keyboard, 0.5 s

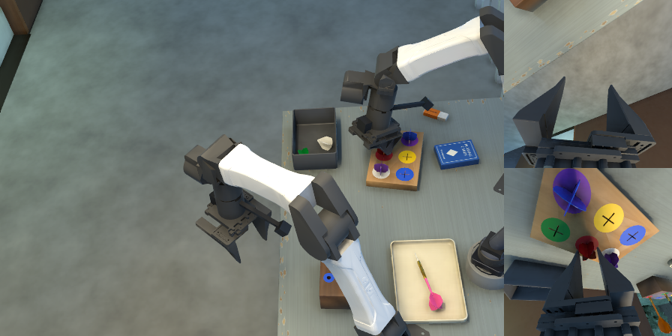R 156 1274 1144, -18 98 -13, 51 -2 -86, 30. L -161 1195 826, -3 100 -5, -70 -6 -71, 75. Camera 1323, -10 75 65, 99 13 0

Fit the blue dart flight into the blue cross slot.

R> d35 r29 w23 i1 l1
